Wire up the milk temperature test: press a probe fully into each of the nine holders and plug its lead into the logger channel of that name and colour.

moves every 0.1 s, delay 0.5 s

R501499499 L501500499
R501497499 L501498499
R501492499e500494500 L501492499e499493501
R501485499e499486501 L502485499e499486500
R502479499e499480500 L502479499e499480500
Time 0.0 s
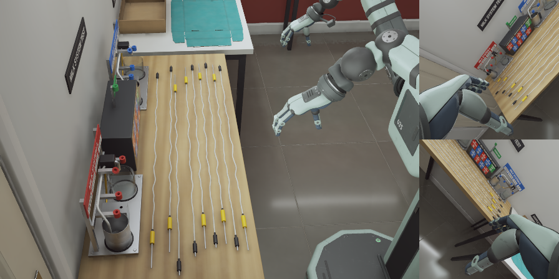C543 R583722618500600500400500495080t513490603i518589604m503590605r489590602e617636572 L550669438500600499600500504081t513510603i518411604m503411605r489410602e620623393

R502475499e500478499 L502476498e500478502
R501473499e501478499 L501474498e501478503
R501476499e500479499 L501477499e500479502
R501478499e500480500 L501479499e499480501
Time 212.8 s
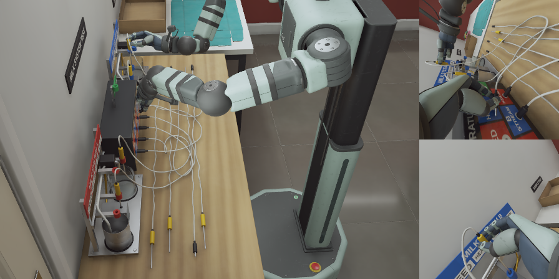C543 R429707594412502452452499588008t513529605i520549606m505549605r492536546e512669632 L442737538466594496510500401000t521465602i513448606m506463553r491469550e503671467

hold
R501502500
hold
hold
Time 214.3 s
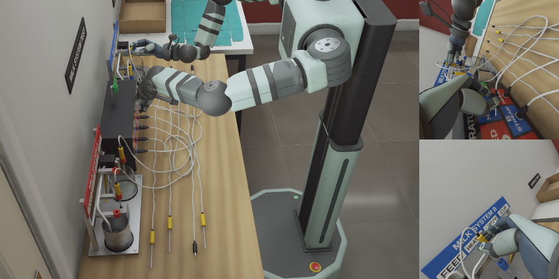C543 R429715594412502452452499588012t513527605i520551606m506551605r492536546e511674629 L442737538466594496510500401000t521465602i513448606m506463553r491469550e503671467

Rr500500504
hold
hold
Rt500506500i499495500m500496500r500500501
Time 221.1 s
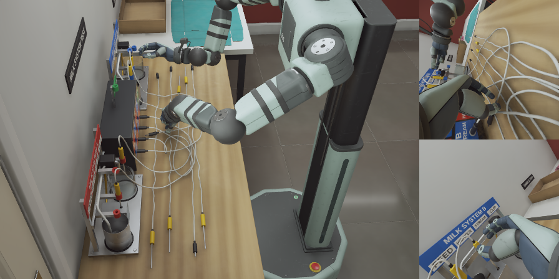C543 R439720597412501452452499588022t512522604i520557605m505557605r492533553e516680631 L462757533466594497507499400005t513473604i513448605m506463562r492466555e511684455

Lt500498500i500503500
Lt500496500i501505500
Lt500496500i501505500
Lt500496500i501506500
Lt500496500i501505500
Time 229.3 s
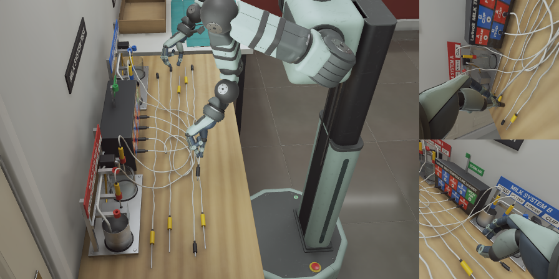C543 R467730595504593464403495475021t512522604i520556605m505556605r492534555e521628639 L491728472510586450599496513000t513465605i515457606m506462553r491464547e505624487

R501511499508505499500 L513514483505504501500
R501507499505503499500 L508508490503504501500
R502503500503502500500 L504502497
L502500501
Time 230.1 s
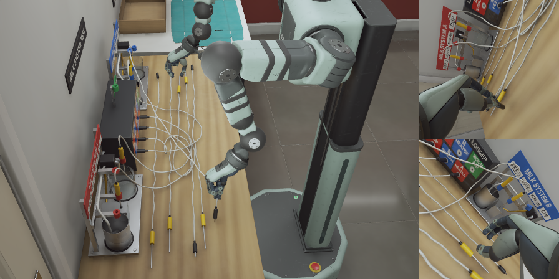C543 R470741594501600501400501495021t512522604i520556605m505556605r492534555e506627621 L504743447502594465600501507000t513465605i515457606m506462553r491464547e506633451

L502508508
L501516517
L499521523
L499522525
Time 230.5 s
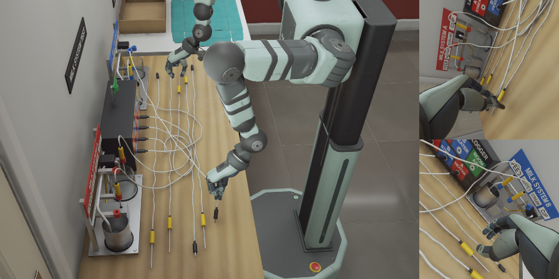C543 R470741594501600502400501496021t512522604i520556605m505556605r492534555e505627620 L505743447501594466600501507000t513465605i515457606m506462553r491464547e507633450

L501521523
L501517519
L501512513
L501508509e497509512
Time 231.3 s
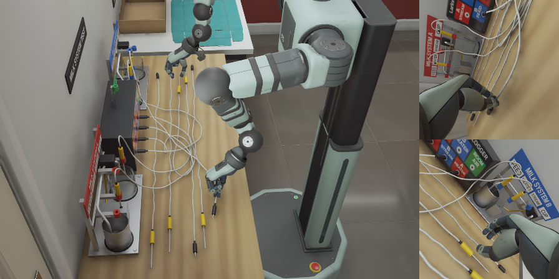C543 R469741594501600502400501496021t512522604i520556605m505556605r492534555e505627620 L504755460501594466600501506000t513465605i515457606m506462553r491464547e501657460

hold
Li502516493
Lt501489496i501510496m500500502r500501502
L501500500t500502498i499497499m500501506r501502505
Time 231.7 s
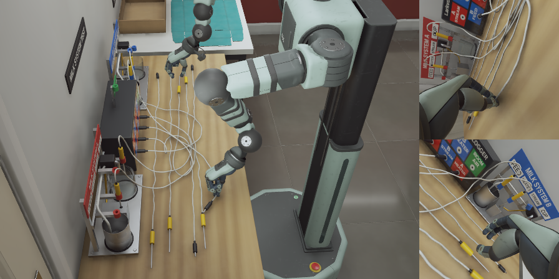C543 R470741594501600502400501496021t512522604i520556605m505556605r492534555e505627620 L503758462501594466600501506000t513465605i515457606m506462553r491464547e501660464

Lt500512499i498488500m500500507r501501506
Lt500514499i498486499r500500505
Lt500514499i498487499m499500505r500500504
Lt500506500i500495500m499500502r500501503
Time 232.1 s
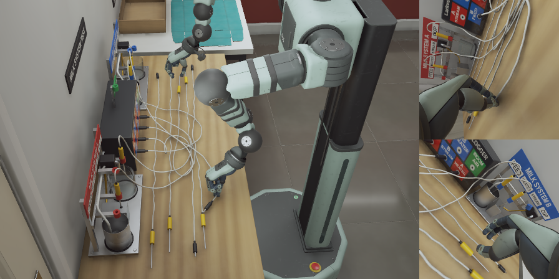C543 R470741594501600502400501496021t512522604i520556605m505556605r492534555e506627620 L504758462501594466600501506000t513465605i515457606m506462553r491464547e501660464

Lt500501500
Li500501501m500500501
hold
hold
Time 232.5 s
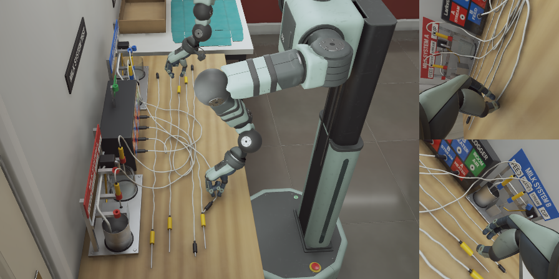C543 R470741594501600502400501496021t512522604i520556605m505556605r492534555e506627620 L503758462501594466600501506004t513472604i513448605m506463559r492465553e501660464

hold
L502497500
L502487500e496487507
L502476500e495476515
L502469500e496468523
L502469498e498464523
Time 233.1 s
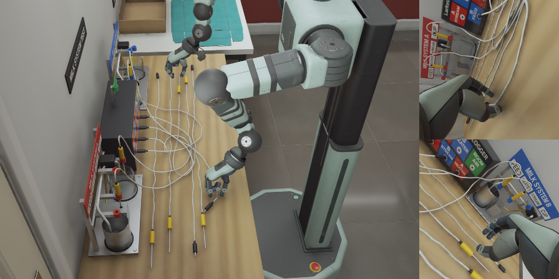C543 R470741594501600502400501496021t512522604i520556605m505556605r492534555e505627620 L503758462501594466600501506012t513478604i513443606m505463562r492466556e501660464

L503479489e501468505
L503491478e504476479
L503497472e509478458
L503498471
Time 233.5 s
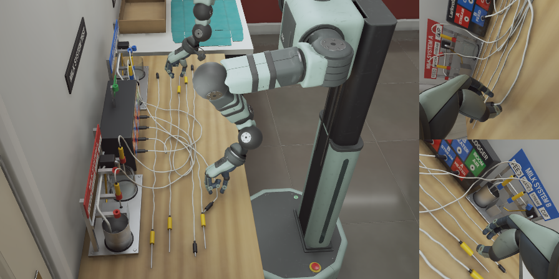C543 R470741594501600503400501496021t512522604i520556605m505556605r492534555e505627620 L503753462501594466600501506012t513478604i513443606m505463563r492466556e500655467

L504499473e519474451
L502497484e516480465
hold
L500499502
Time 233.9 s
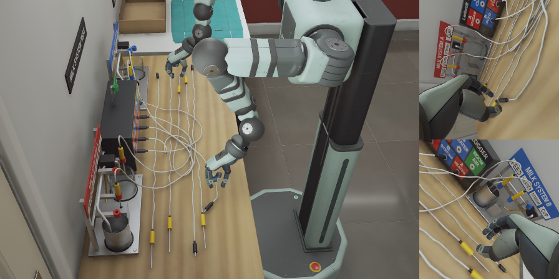C543 R470742595501600502400501496021t512522604i520556605m505556605r492534555e506627620 L504744458501594466600501506012t513478604i513443606m505463563r492466556e500643469

hold
hold
hold
hold
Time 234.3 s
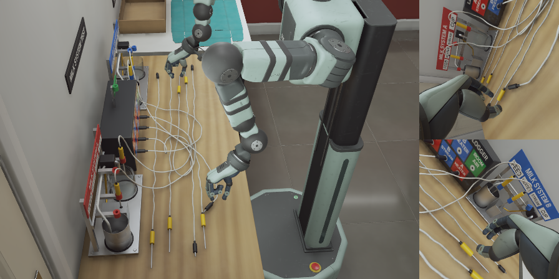C543 R470741594501600503400501496021t512522604i520556605m505556605r492534555e505627620 L505743446501594466600501507012t513478604i513443606m505463563r492466556e507633451

hold
L502500500
L502500501
hold
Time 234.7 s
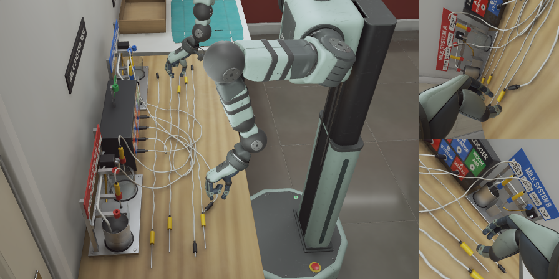C543 R469741594501600502400501496021t512522604i520556605m505556605r492534555e505627620 L504743447502594466600501506012t513478604i513443606m505463563r492466556e507633450

hold
hold
L501503501500504500500e502498496
L500505502500508500500e502497496
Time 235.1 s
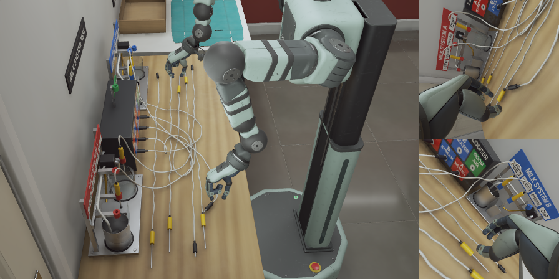C543 R470741594501600502400501496021t512522604i520556605m505556605r492534555e505627620 L505743447501594466600501506012t513478604i513443606m505463563r492466556e507633450

L499505502501510500500e496502508
L497504503501510501500e491509516
L496504503500511501500e490515517
L497504504500512501500e492521512
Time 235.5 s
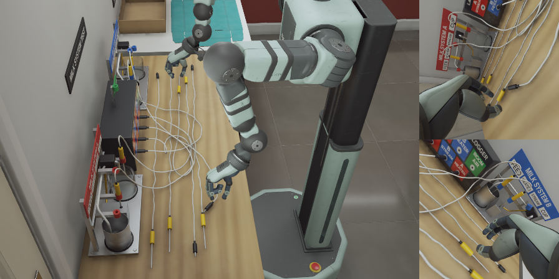C543 R470741594501600502400501496021t512522604i520556605m505556605r492534555e505627620 L505743447502594466600501506012t513478604i513443606m505463563r492466556e507633450

L497506504501514501500e494527507
L496508504501517501500e496529499
L496509504501519501500
L496508504501519502500e504517484
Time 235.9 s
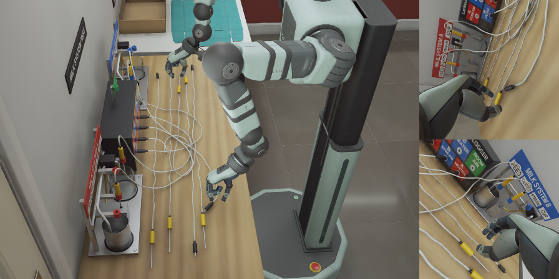C543 R470741594501600503400501496021t512522604i520556605m505556605r492534555e505627620 L504745448498594466600500494012t513478604i513443606m505463563r492466556e505635452

L496509504500519501500e506509481
L497512504500517501500e507507481
L497514504500513500500e506508487
L497515504500509500500e503509495
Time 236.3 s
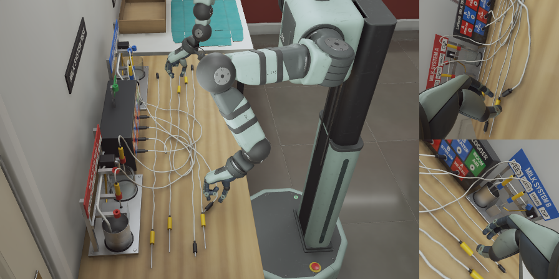C543 R470741594501600502400501496021t512522604i520556605m505556605r492534555e505627620 L502748449491594467596500473012t513478604i513443606m505463563r492466556e503645456

L498513503500505500500e500509500
L500508502e501508502
L501505501
L501501500
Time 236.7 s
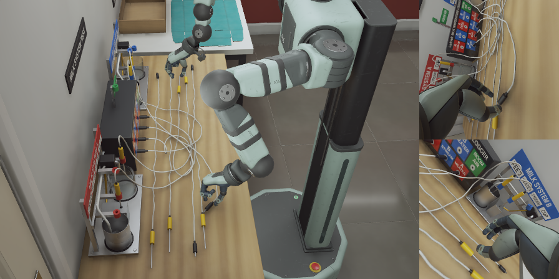C543 R470741594501600503400501496021t512522604i520556605m505556605r492534555e505627620 L500753451482594471585501448012t513478604i513443606m505463563r492466556e505651448

hold
hold
L501500499i500503500
Lt500496501i500506500
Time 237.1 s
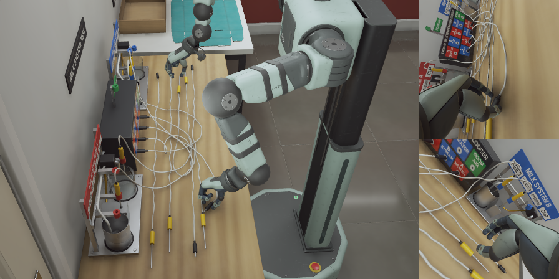C543 R470741594501600502400501496021t512522604i520556605m505556605r492534555e505627620 L499759452479594473581501441012t512478604i513444606m505463563r492466556e506655447

L501499499
Li501507500
L501500500t501494500i501506500
Lt501493500i501506500
Lt501492499i501506499
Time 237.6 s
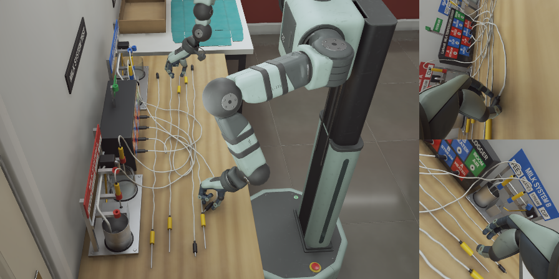C543 R470741594501600502400501496021t512522604i520556605m505556605r492534555e505627620 L498759452479594473581501441012t512478604i513444606m505463563r492466556e506655447

Lt501494498i501506498
Lt502487496i501509496m500500499r500500496
Lt503481493
Lt503481493r500501497
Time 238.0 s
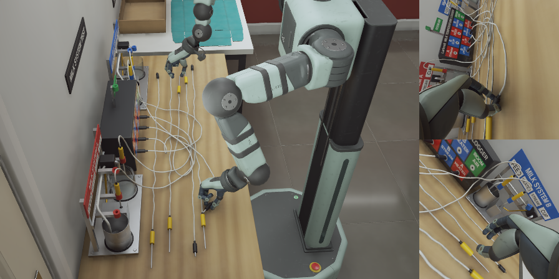C543 R470741594501600503400501496021t512522604i520556605m505556605r492534555e505627620 L499758452479594473581500441004t512474605i513451606m505463563r492466556e506654447

Lt503481493r500501497
Lt503481492i502510497r500502498
Lr500501498
hold
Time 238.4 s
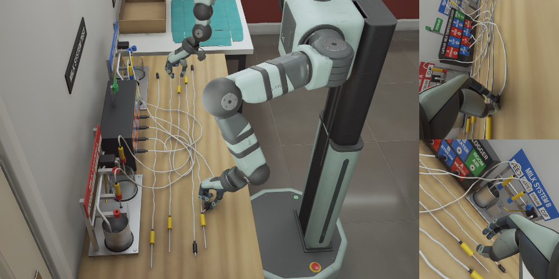C543 R470741594501600502400501496021t512522604i520556605m505556605r492534555e505627620 L498759452479594473581500441002t512472605i513453606m505463562r492466554e506654447

hold
hold
hold
Lt501492497i501506498
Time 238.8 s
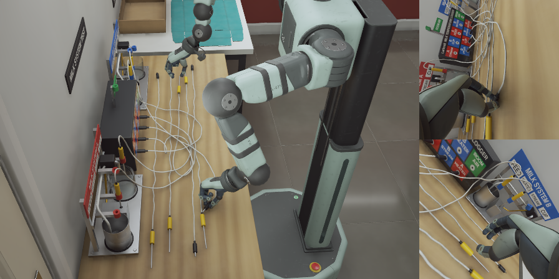C543 R470741594501600502400501496021t512522604i520556605m505556605r492534555e505627620 L499758452479594473581501441000t512468604i513450606m505463562r492468550e506654447

L501500500t500501500i500501500
Li500499500
Lt500501500
Li500499500
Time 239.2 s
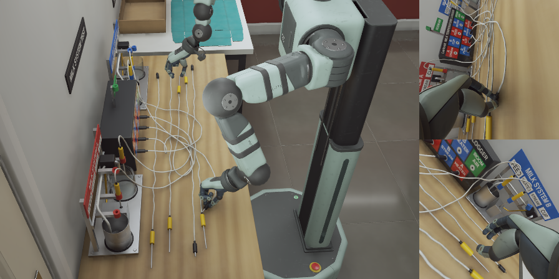C543 R470741594501600502400501496021t512522604i520556605m505556605r492534555e505627620 L499758452479594473581501441000t512467603i513449607m505463562r492468550e506654447

Lt501500500i500498500
Lt500504500i499494500
Lt501509500i499492498r500499503
Lt500509500r500499504
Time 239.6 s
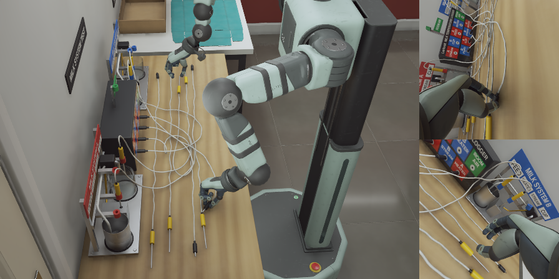C543 R470741594501600502400501496021t512522604i520556605m505556605r492534555e505627620 L499758452479594473581501441001t512469604i513448607m505463562r492468550e506654447

Lt500505501i499497499m500500501
Li500501500r500499503
Li500503501r500499502
Li500503500
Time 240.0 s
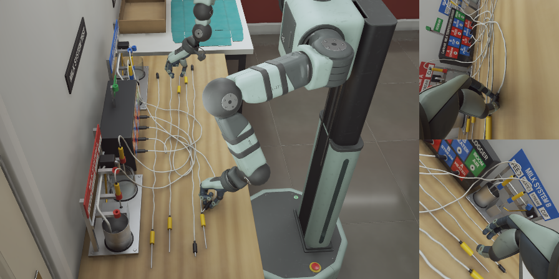C543 R470741594501600503400501496021t512522604i520556605m505556605r492534555e505627620 L499758452479594473581501441004t512471604i513445606m505463562r492468550e506654447

hold
L501499500
L501498500
L501498500
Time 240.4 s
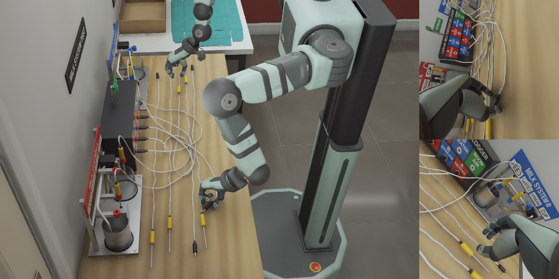C543 R470741594501600503400501496021t512522604i520556605m505556605r492534555e505627620 L499759452479594473581501441013t512478605i512441605m505463562r492467554e506654447

L501498500
hold
hold
hold
hold
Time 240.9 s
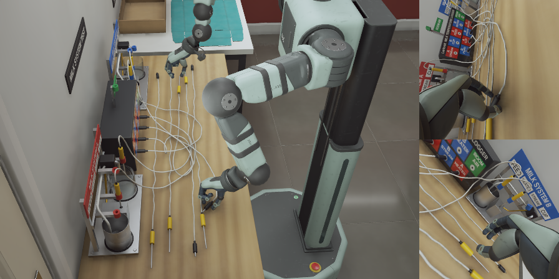C543 R470741594501600502400501496021t512522604i520556605m505556605r492534555e505627620 L499758452479594473581501441012t512478605i513443605m505463563r492466555e506654447

L502501501
L502502502
hold
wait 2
L501501500
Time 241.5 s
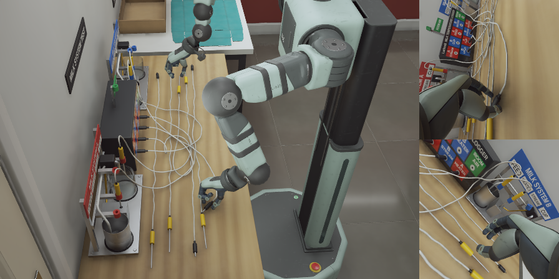C543 R470741594501600502400501496021t512522604i520556605m505556605r492534555e505627620 L498758452479594473581501441012t512478605i513443605m505463563r492466555e506654447

Lt501500500
L500501499
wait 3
Lt500496500i500503500
L501500499t500494500i500504500
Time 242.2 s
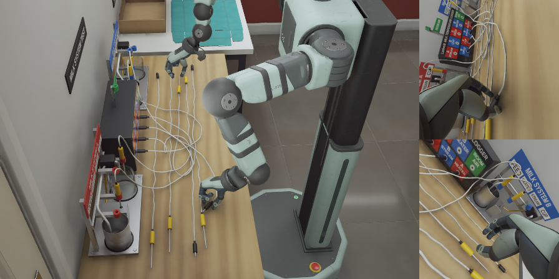C543 R470741594501600502400501496021t512522604i520556605m505556605r492534555e505627620 L499759453479594473581500441012t512478605i513443605m505463563r492466555e506655447

Li500505500
Lt501494500i501505500
Lt501494500i501505500
Lt501494500i501505500
Li501505500
Lt502492497i501506498m500500499
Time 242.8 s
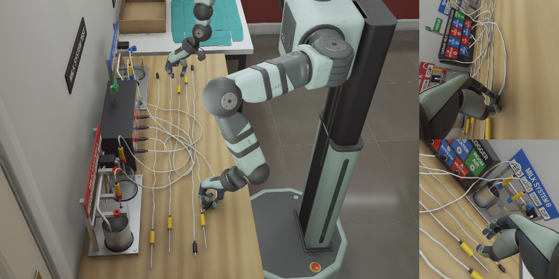C543 R470741594501600502400501496021t512522604i520556605m505556605r492534555e505627620 L498759453480594473581500441008t512475605i513446605m505463563r492466555e506654447

Lt502485494i502513494m500500497r500500498
Lt503479491i503518491
Lt502486495i502512495m500500497r500500497
Lt502491498i501507498m500500497
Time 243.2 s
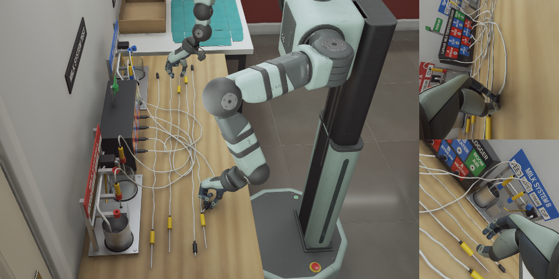C543 R470741594501600502400501496021t512522604i520556605m505556605r492534555e505627620 L499758452479594472581500441003t512472605i513450606m505463563r492466555e506654447

Lt502490497i501509497r500500498
Lt502491497i501507497m500500497r500500498
Lt502490497i501508497r500502498
Lt503481493r500502498
